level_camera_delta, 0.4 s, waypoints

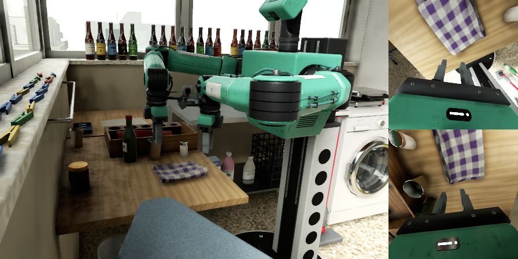R -118 330 995, 0 100 0, 34 0 -94, 34. L 57 345 964, -1 100 0, 32 0 95, 33. Camera 450, 1 28 96, 100 -3 0

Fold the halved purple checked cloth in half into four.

R504498499499500500500 L513500480500518500500
